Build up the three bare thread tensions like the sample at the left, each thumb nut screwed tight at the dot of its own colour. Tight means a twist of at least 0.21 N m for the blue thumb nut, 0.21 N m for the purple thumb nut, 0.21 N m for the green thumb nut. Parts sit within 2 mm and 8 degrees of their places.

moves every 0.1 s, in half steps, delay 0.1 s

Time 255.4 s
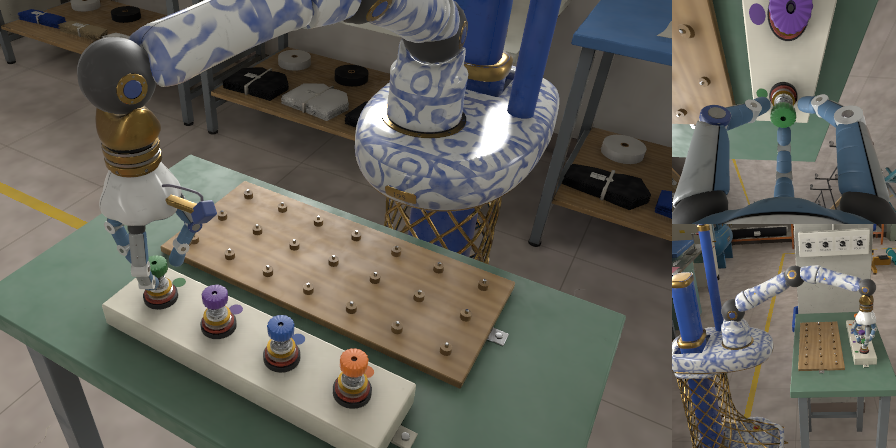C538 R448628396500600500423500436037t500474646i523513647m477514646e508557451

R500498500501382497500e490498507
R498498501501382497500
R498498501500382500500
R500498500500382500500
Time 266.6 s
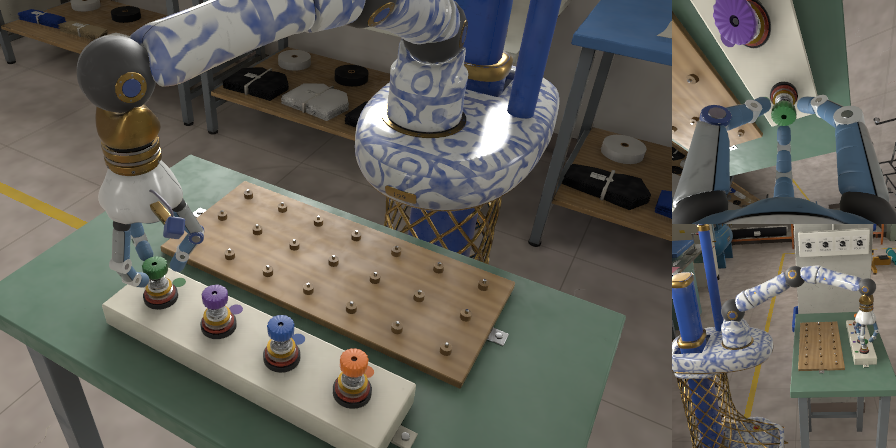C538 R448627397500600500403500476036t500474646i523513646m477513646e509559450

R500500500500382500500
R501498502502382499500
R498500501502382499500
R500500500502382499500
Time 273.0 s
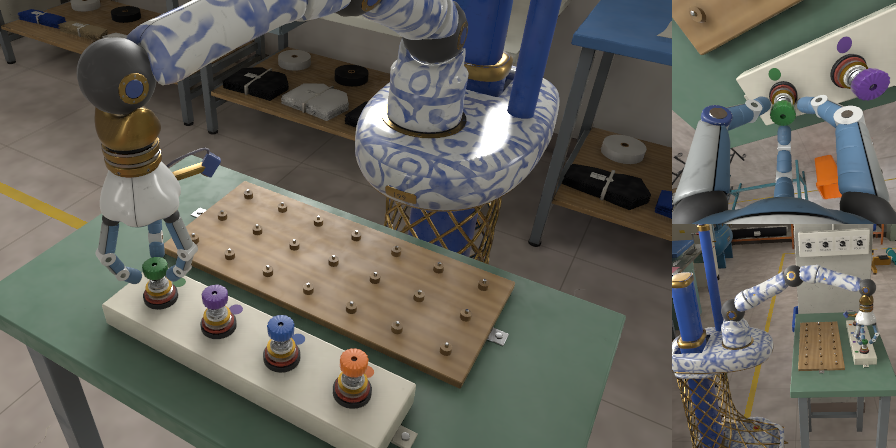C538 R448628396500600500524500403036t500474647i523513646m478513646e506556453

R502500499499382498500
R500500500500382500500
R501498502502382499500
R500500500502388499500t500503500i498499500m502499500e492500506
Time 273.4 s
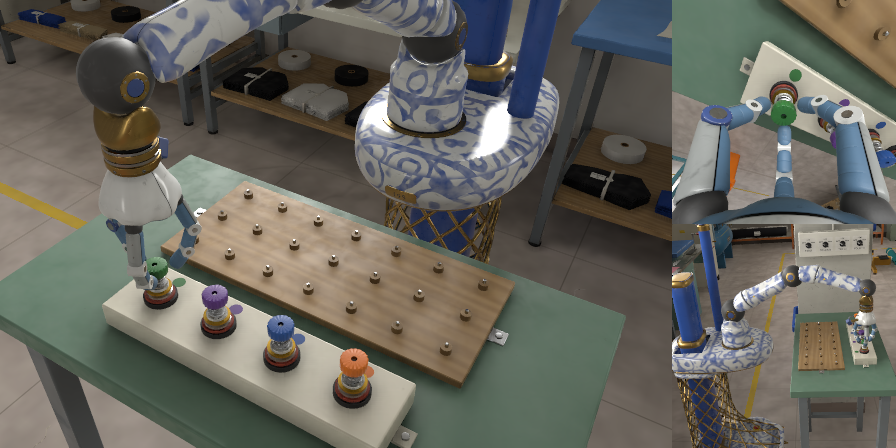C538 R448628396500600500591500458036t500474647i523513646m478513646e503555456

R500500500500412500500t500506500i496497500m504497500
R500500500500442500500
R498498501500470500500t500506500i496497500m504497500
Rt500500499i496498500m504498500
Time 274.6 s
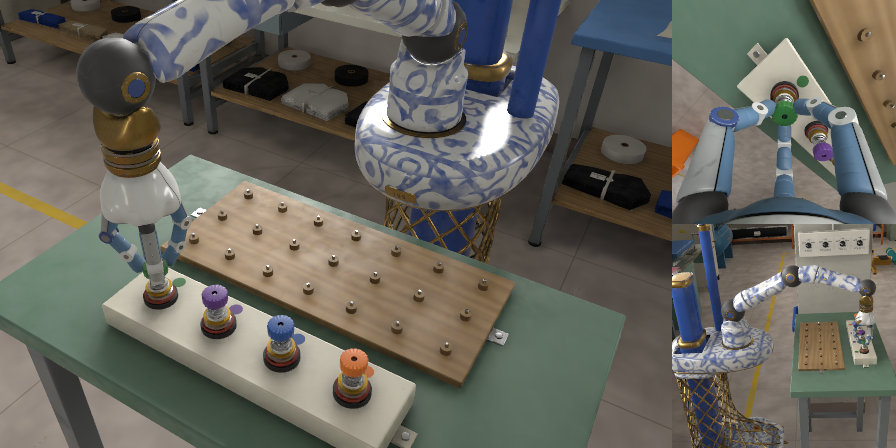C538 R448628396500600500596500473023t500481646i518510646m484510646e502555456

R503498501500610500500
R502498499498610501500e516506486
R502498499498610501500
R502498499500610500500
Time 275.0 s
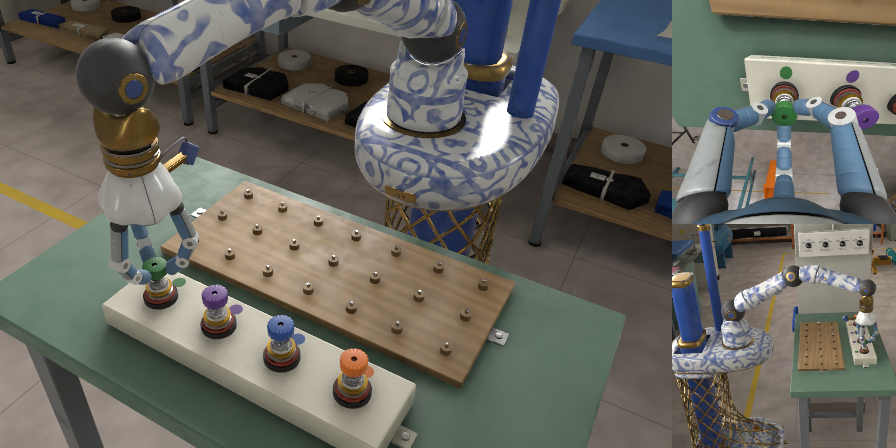C538 R448628397500600500545500411023t500481646i518510646m484510646e505556454

R502498499498610501500
R502496499498610501500
R502496499498610501500
R502498499498610501500
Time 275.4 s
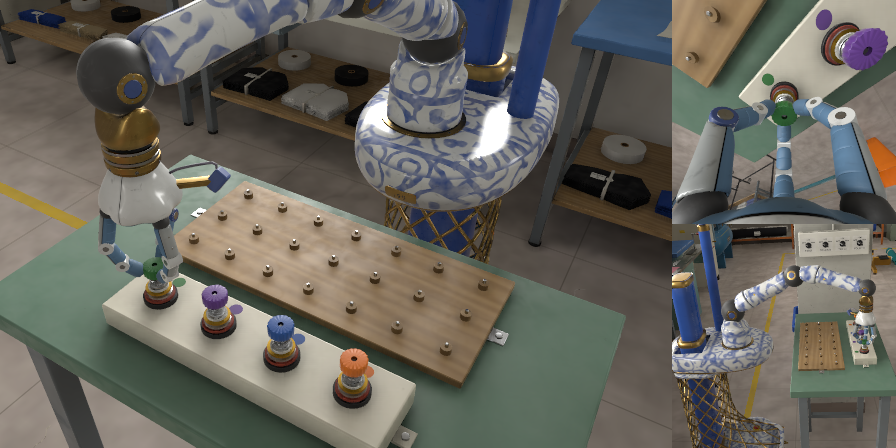C538 R448628397500600500464500407023t500481646i517510646m483510646e507557452

R502496499499610503500
R501496497500612500500e513514485
R501496497498612501500
R501496497499610503500
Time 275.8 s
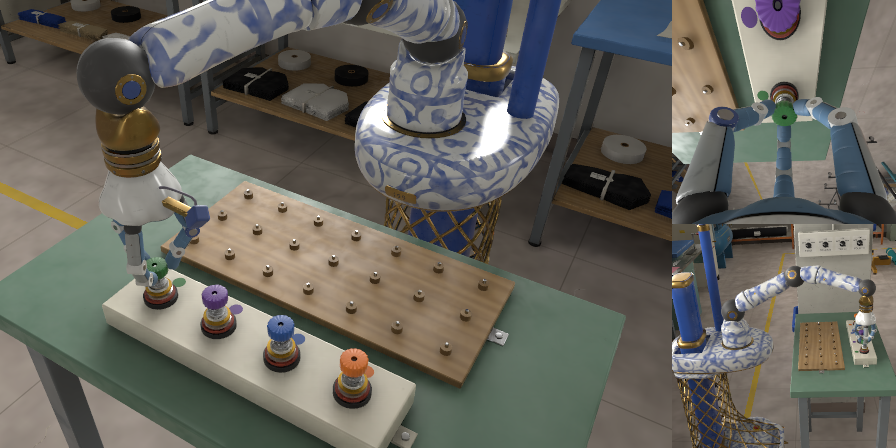C538 R448628397500600500406500465023t500481646i517510646m483510646e509559450

R501496497499610503500
R501496497498610501500
R501496497498610501500i470484479m527481480
R501496497501610502500
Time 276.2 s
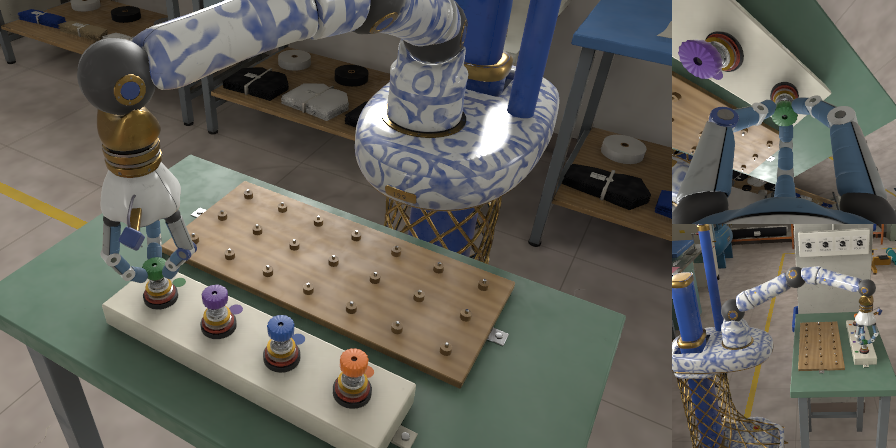C538 R448628397500600500411500546023t500481646i519508646m485513646e511560448

R499496498501610502500t500523487i468488478m524477480
R500496500498610501500i466489478m522475480
R500496500498606501500i465491478m521473480e509510491
R500500500500500500500
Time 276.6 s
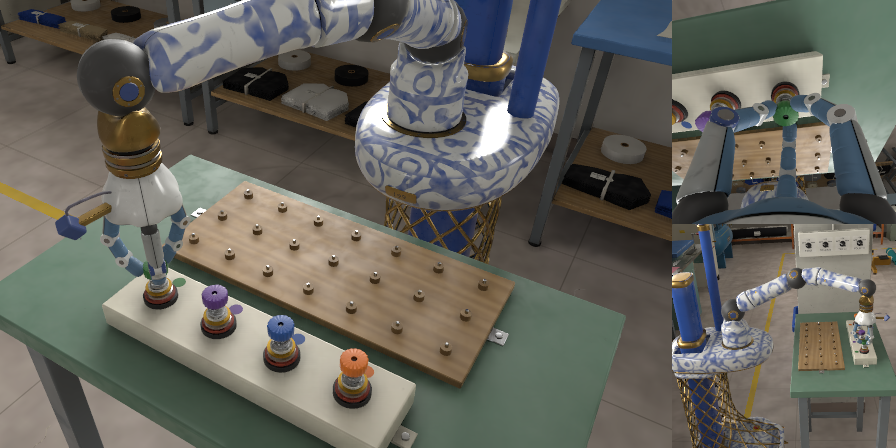C538 R448628396500600500473500596023t500482646i521505646m488516645e512562446

Ri464495478m519471480
hold
hold
R503498501
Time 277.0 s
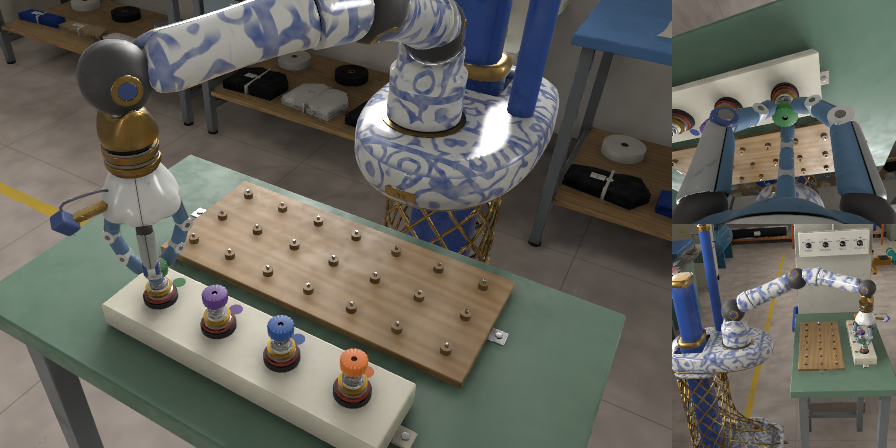C538 R448628396500600500473500596023t500482646i519507646m485514646e512562446

Rt501522488i467491479m523474480
Rt500511495i484494492m513489493
Rt500499500i499500500m501500500
Ri500501500m499500500
Rt500499500i500501500m498500500
Rt500499500i500501500m497500500
Rt500497500i501502500m497500500
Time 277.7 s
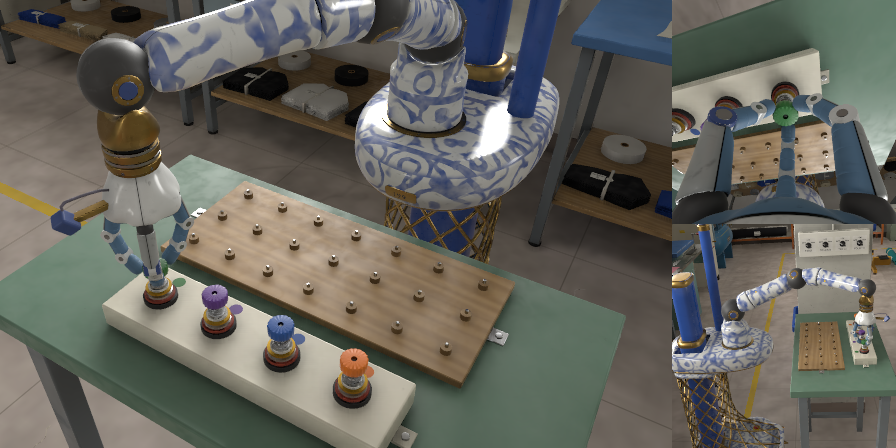C538 R448628396500600500473500596028t500480646i522508647m484516646e512562446

Ri501502499m497501500
Ri501502499
Rm499500500
hold
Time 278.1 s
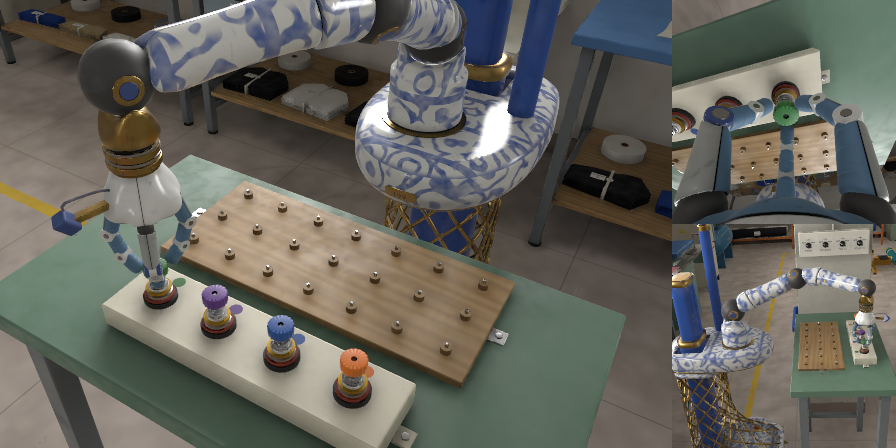C538 R449628396500600500473500596033t500477646i523510646m481516646e513562446

Rt500498500i500501500m498499500
Ri499502500m498498500
Rt500498500i499502500m497498500
Ri500502501
Rt500498501i501502501
R500492500500484500500t500493500i506504500m494503500
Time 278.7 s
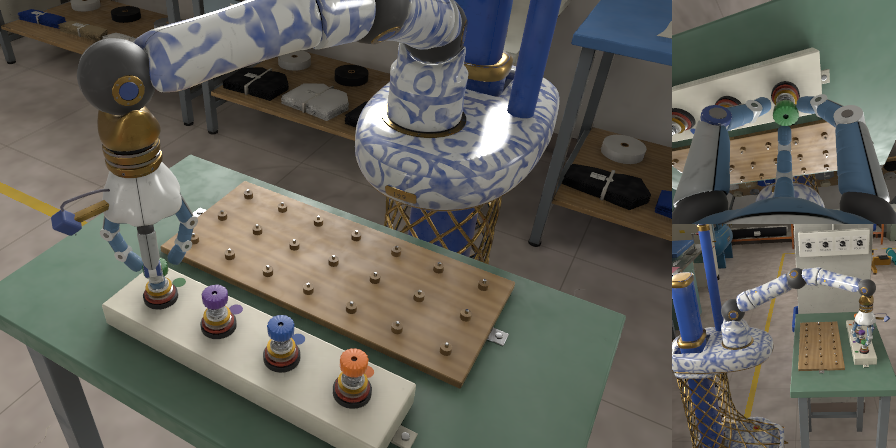C538 R448628397500600500473500596036t500474646i523512646m478514646e513562446

R500482500500460500500t500488500i510506500m489506500
R501470502500434500500t500484500i514508500m486508500
R502464504500414500500t500484500i514508500m486508500
R503460507500404500500
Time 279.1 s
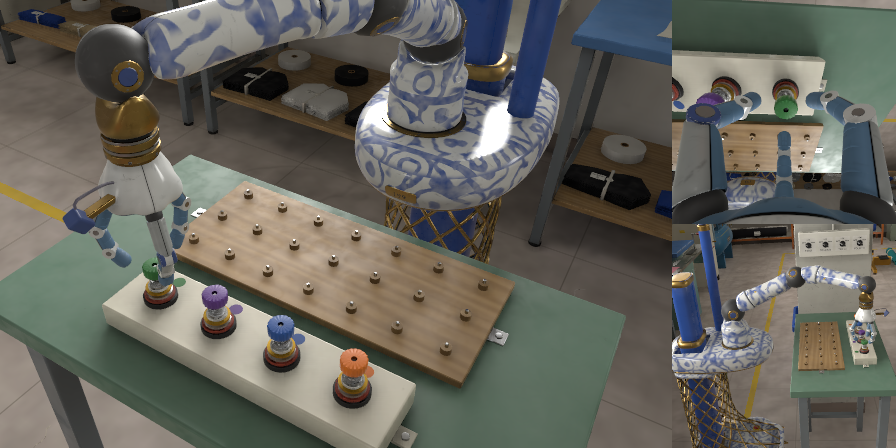C538 R449623397500600500440500580064t500459647i534519647m466520646e512560447

R506462513502400499500t500495500
R510466517502400499500
R512468521502402499500i501501500
R514470524502400499500
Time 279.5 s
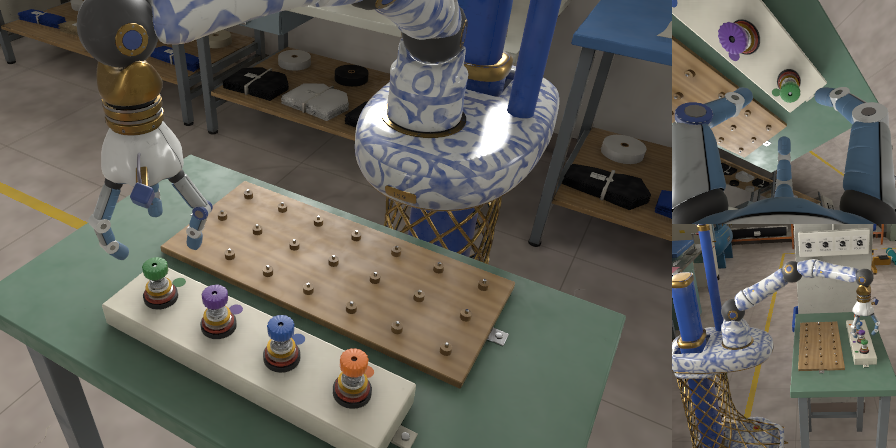C538 R450616400500600500401500517079t500452647i541523646m459524646e512553451

R515472526501400497500
R516476528501400497500
R516478530502400499500
R517480532502402499500
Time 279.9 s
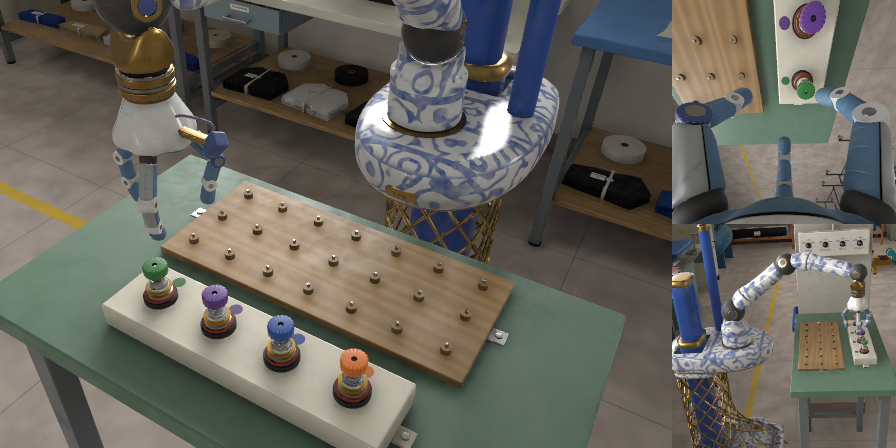C538 R454610405500600500417500444080t500452647i541524646m459524646e515544457

R519482531502402499500e516464530
R519484531502400499500e516466530
R519484531502400499500
R518484533502400499500
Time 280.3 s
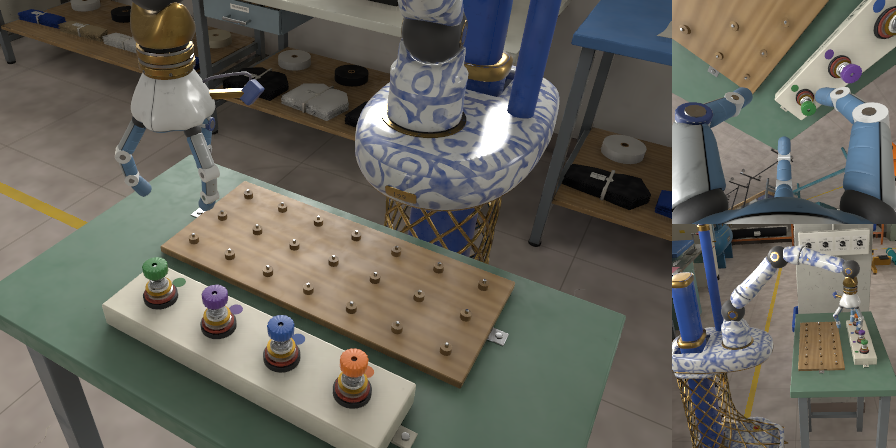C538 R458606412500600500478500402080t500452647i541524646m459524646e518535464

R518486533502402499500
R518488529502418499500
R515492522501440497500
R509494514499466498500
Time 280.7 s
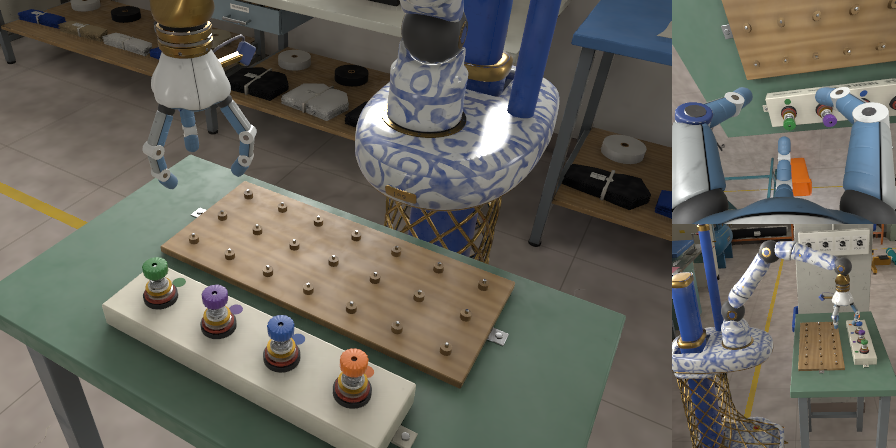C538 R462604419500600500543500410080t500452647i541524646m459524646e520528473

R503498507500488500500
hold
hold
hold
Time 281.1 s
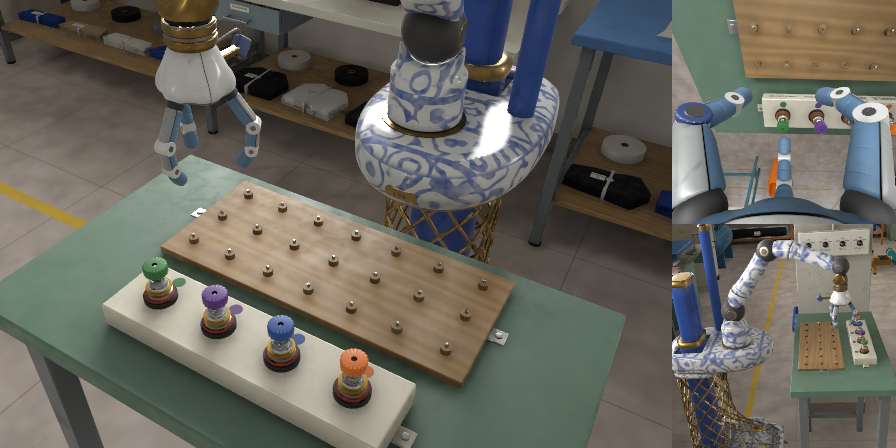C538 R462603420500600500552500414080t500452647i541524646m459524646e520526475

hold
hold
hold
hold
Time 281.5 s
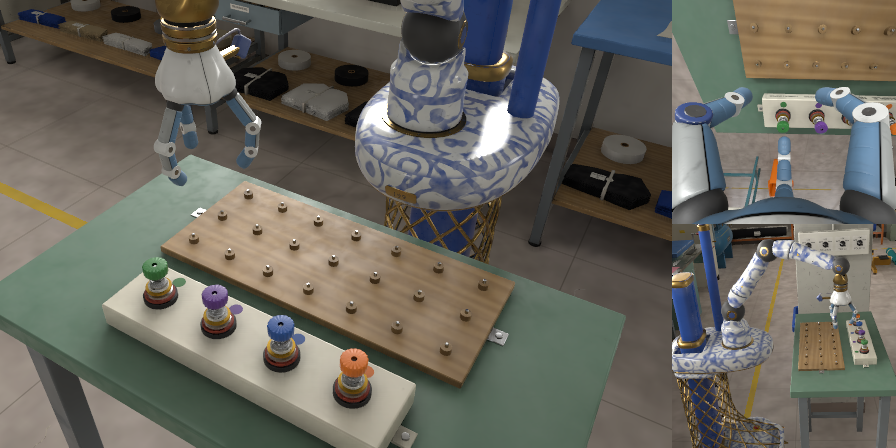C538 R462603420500600500551500414080t500452647i541524646m459524646e520526475

hold
hold
hold
hold
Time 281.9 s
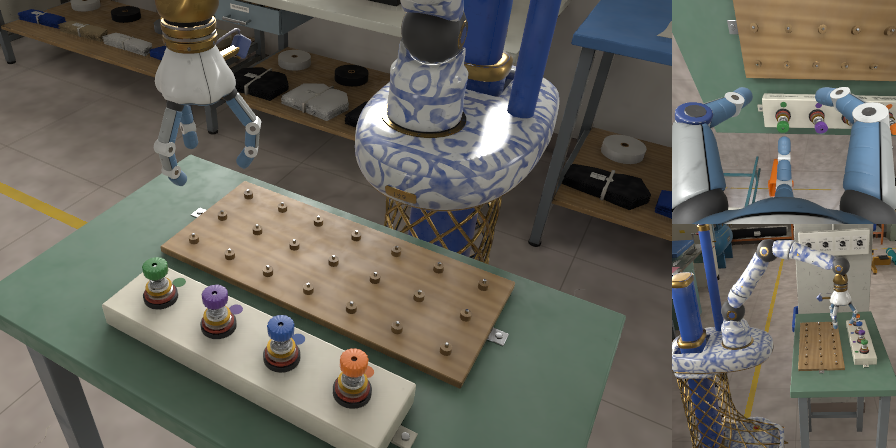C538 R462603420500600500551500414080t500452647i541524646m459524646e520526475

done
